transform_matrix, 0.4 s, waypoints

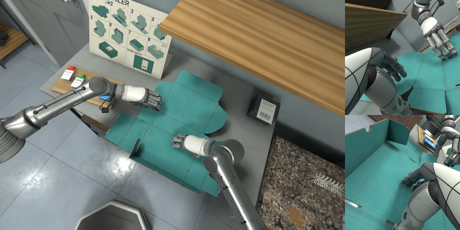R 633 -229 17, 2 1 -100, 19 98 2, 104, tips 9 -10 133, 25 113 135, 9 111 135, -11 113 132. L 762 -21 65, 19 -57 -80, -15 79 -59, 53, tips 13 -14 134, 25 -83 135, 6 -83 135, -11 -84 131. Base. Camera 452 -132 738, 41 2 -91, 31 -94 12
right matrix: -0.981 0.191 0.018 0.633 0.191 0.981 0.013 -0.229 -0.015 0.016 -1.000 0.017; gripper: 0.104; thumb: 0.009 -0.010 0.133; index: 0.025 0.113 0.135; middle: 0.009 0.111 0.135; ring: -0.011 0.113 0.132
left matrix: -0.971 -0.148 0.186 0.762 -0.229 0.791 -0.567 -0.021 -0.063 -0.593 -0.803 0.065; gripper: 0.053; thumb: 0.013 -0.014 0.134; index: 0.025 -0.083 0.135; middle: 0.006 -0.083 0.135; ring: -0.011 -0.084 0.131
base: 0.000 0.000 0.000

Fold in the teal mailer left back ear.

right matrix: -0.983 0.186 -0.009 0.631 0.186 0.982 -0.032 -0.231 0.003 -0.033 -0.999 0.004; middle: 0.008 0.111 0.138
left matrix: -0.991 0.001 0.134 0.725 -0.067 0.867 -0.494 -0.063 -0.117 -0.498 -0.859 0.084; gripper: 0.047; thumb: 0.014 -0.021 0.134; ring: -0.011 -0.085 0.131
base: -0.001 0.000 -0.001
